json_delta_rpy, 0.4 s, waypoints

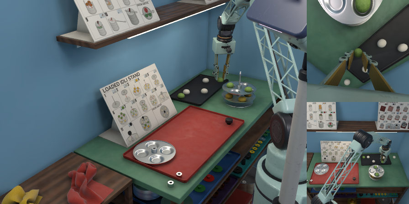R 625 -687 910, 8 -8 -99, 76 65 1, 36. Camera -175 1226 1715, 51 -74 -43, -83 -56 -2

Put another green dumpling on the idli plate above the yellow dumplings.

{"arm": {"position": {"x": -114.5, "y": 41.5, "z": 48.2}, "rotation": {"roll": 0.1, "pitch": 0.4, "yaw": -4.4}}}
